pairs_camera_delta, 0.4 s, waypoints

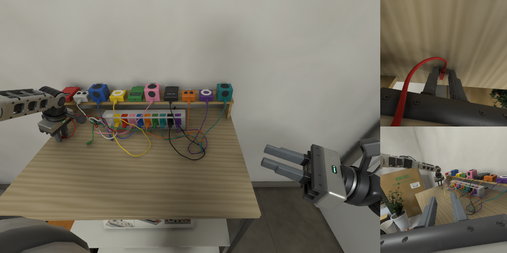R 171 65 359, -89 -30 34, 45 -60 66, 29. L -529 40 687, -36 65 67, -19 65 -73, 22. Base. Head 25 42. Camera 506, 0 -74 -67

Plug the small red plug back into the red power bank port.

R: position x=+0 y=+0 z=+0 | L: position x=+0 y=+0 z=+0 grip=-22 | base forward=+0 left=+0 turn_left=+0.0
